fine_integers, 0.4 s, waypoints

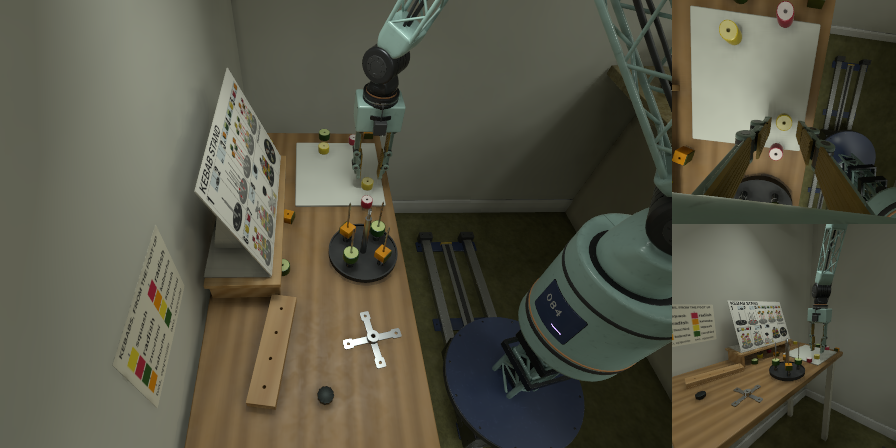R 458 -522 81, 0 0 -100, -98 22 0, 51. Base. Camera 821 286 874, -20 -61 -77, -96 26 5
45758,-52178,8126,-19581,24540,12,5095,0,0,0

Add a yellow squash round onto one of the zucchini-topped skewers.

45750,-52171,4001,-19584,24544,-5,5095,10,10,-3
